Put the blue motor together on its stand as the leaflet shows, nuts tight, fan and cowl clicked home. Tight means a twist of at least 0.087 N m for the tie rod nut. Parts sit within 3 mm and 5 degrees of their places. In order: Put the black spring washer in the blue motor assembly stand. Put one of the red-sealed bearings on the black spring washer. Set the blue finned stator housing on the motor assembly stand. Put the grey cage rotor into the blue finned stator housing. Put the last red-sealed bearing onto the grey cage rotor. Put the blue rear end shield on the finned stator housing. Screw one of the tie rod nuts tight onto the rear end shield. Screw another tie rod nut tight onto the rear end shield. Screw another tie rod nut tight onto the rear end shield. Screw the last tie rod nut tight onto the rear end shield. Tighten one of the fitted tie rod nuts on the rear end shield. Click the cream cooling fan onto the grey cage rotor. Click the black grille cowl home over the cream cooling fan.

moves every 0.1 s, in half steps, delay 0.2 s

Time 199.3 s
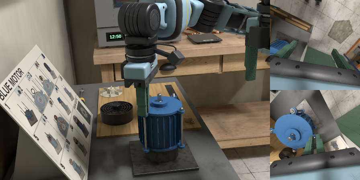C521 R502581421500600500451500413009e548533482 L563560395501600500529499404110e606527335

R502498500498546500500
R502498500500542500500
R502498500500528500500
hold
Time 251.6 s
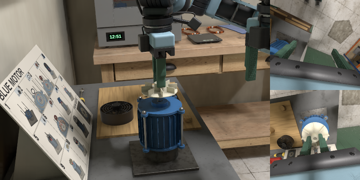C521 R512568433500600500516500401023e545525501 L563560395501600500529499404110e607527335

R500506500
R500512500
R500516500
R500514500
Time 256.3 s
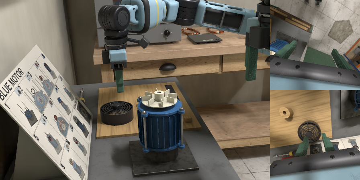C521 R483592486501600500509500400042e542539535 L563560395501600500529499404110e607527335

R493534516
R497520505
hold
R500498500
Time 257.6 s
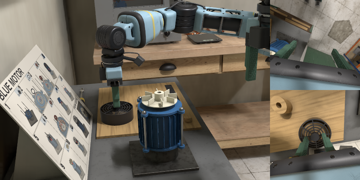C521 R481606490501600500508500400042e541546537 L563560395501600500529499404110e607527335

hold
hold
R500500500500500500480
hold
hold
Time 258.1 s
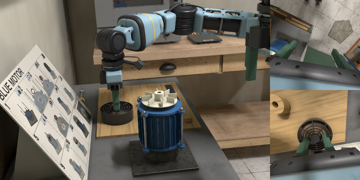C521 R481607490501600500508500400041e541546537 L563560395501600500529499404110e607527335

hold
hold
R500500500500500500494
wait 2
R500476500
R502448498
R506420491e505460493
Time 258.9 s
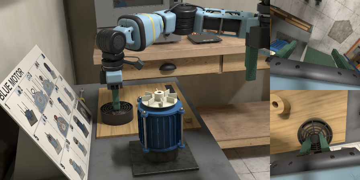C521 R481607490501600500508500400027e541546537 L563560395501600500529499404110e607527335

R510406481e508452488
R518400468500498500500e506452480
R525404456e507452474
R529412445500498500500
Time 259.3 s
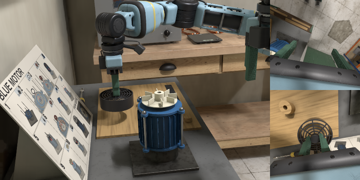C521 R482589487500600500508500400027e542537535 L563560395500600500529499404110e607527335

R534418438500498500500
R538424431500496500500
R541430424
R542438419500498500500
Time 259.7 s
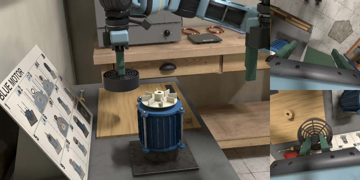C521 R489570475500600500510500401027e543528527 L563560395501600500529499404110e607527335

R544444417500496500500e512466440
R547452414e513468438
R549460412500496500500e515472434
R550474410500496500500
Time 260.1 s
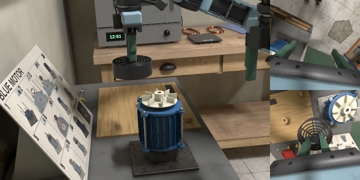C521 R499557458500600500513500401027e546521514 L563560395501600500529499404110e607527336

R549488412500496500500
R540514426
R528534447500498500500
R513542473
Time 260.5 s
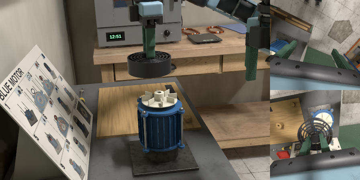C521 R510553439500600500516500401027e548519500 L563560395501600500529499404110e607527335

R504536491498498498500
R500522500
hold
hold
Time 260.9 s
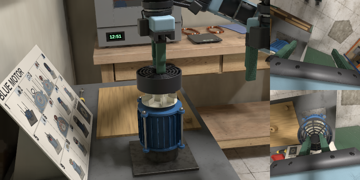C521 R512561433501600500517500401027e547522500 L563560395501600500529499404110e607527335

R500510498e500500502
R500524498e499502504
R500530500
R500528500
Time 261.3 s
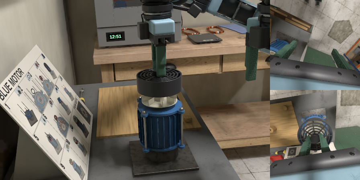C521 R512563433501600500517499401027e546522500 L563560395500600500529499404110e607527335

R500528500
R500528500
R500526500
R500524500
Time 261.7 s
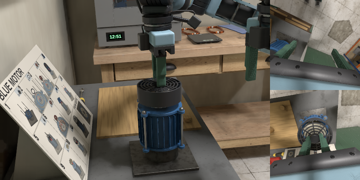C521 R512569433501600500517499401027e545525502 L563560395501600500529499404110e607527335

R500514500
R500512500500500500500
hold
hold
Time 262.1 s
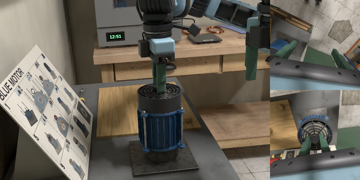C521 R512572433500600499517499401027e544526502 L563560395500600500529499404110e607527335

R500502500
R500496500
R500494500
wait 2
R500496500500500500515
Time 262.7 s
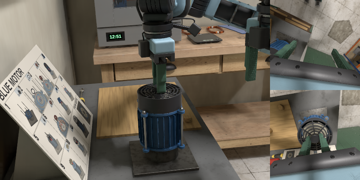C521 R512572433500600500517499401027e544526502 L563560395501600500529499404110e607527335

R500498500500500500513
hold
R502504500
hold
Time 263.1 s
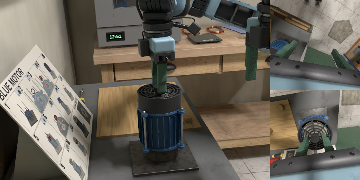C521 R512571433500600499517499401040e544526502 L563560395500600500529499404110e607527335

hold
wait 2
R500470500
R500440500
R502424498e520462479
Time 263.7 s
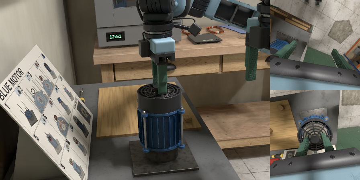C521 R512571433501600500517500401040e545525502 L563560395501600500529499404110e607527335

R502426500
R500440500
R500460500
R498480500
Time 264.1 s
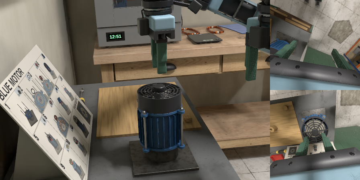C521 R512555433500600499517499401040e549519498 L563560395500600500529499404110e607527335

hold
hold
hold
hold
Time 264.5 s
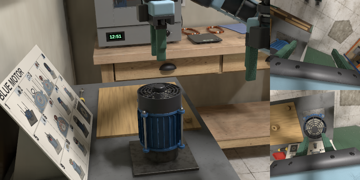C521 R512551433500600499517499401040e550518497 L563560395501600500529499404110e607527335

hold
hold
hold
hold
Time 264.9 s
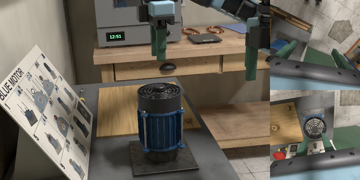C521 R512551433500600499517499401040e550518497 L563560395501600500529499404110e607527335

hold
hold
hold
hold
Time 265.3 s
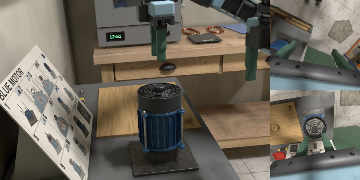C521 R512551433500600500517499401040e550518497 L563560395501600500529499404110e607527335

done
